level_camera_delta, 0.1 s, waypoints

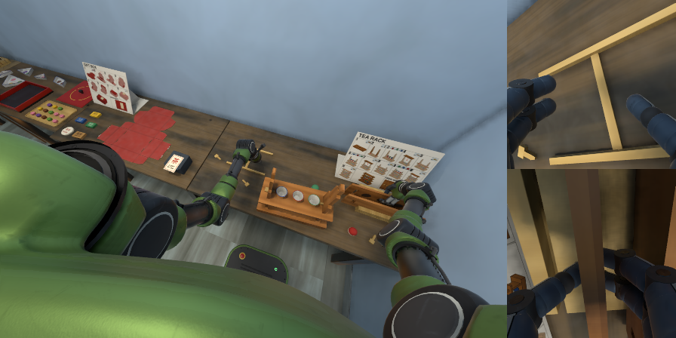R 706 870 330, 0 100 0, -36 0 -93, 2, tips 0 -10 144, 12 10 146, -12 9 146. L -3 854 621, -4 74 67, 64 54 -55, 63, tips 0 41 145, 12 -40 147, -12 -40 147. Base. Camera 1720, 0 86 51, 100 0 0

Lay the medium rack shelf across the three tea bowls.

R500456500499499500498t500524486i500480490m500480490 L499500500500500501500t500500500i500499500m500500500 B500500500
